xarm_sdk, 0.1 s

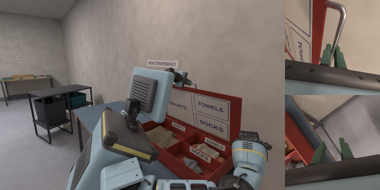R 688 -235 1014, 34 0 -94, 1 -100 1, 36. L 621 261 1376, 91 22 -34, 32 12 94, 10. Base. Camera -3 -650 1561, 27 93 -26, 96 -27 1
right.set_servo_cartesian([687.7, -234.8, 1013.8, 179.6, -20.0, 0.6])
right.set_gripper_position(280)
left.set_servo_cartesian([620.6, 260.7, 1376.5, 110.2, 2.1, 104.6])
left.set_gripper_position(77)
base.move(0.0, 0.0, 0.0)

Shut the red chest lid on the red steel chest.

right.set_servo_cartesian([687.0, -234.3, 1014.6, 179.5, -20.1, 0.6])
left.set_servo_cartesian([599.8, 253.6, 1367.0, 113.1, 2.8, 103.7])
left.set_gripper_position(0)
